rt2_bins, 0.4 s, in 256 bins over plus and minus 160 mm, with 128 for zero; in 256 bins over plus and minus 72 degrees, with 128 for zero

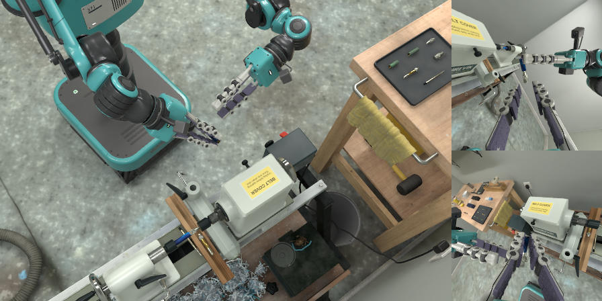R 725 -150 261, 51 52 -69, 10 -83 -55, 10. L 680 -69 248, 0 -97 -26, -31 -24 92, 27. Camera 1027 -471 1198, -25 32 -91, 70 71 5

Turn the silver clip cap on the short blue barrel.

0 128 128 128 128 128 128 255 128 128 128 128 128 128 195
